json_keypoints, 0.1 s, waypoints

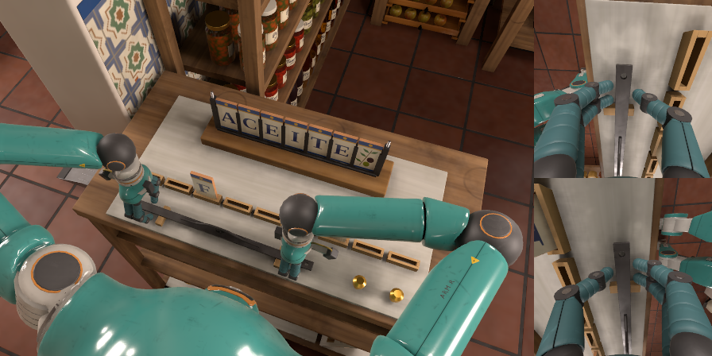R 337 -60 36, 0 0 -100, -100 0 0, 27, tips 0 -22 146, 12 21 146, -12 22 147. L 339 310 36, 0 -1 -100, 100 -1 0, 26, tips 0 22 145, 12 -21 147, -12 -21 147. Base. Camera 27 -136 941, 46 20 -86, 36 -93 -2
{"right": {"points": [336.1, -60.2, 156.2, 360.0, -60.0, 36.3, 313.3, -59.7, 36.1], "thumb": [0.0, -22.1, 145.6], "index": [11.5, 21.5, 146.4], "middle": [-11.5, 21.9, 146.7]}, "left": {"points": [339.4, 311.0, 155.6, 362.1, 310.1, 35.5, 316.2, 310.4, 35.6], "thumb": [0.0, 21.9, 145.4], "index": [11.5, -21.2, 146.7], "middle": [-11.5, -21.0, 146.8]}, "base": [0.0, 0.0, 0.000]}

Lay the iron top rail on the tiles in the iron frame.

{"right": {"points": [336.1, -60.7, 155.8, 355.5, -59.7, 35.8, 317.1, -59.9, 35.8], "thumb": [0.0, -17.1, 145.6], "index": [11.5, 17.1, 146.4], "middle": [-11.5, 16.9, 146.7]}, "left": {"points": [338.9, 311.4, 155.3, 357.8, 310.1, 35.3, 320.4, 310.0, 35.3], "thumb": [0.0, 16.9, 145.4], "index": [11.5, -16.2, 146.7], "middle": [-11.5, -16.0, 146.8]}, "base": [-1.1, -0.2, 0.000]}
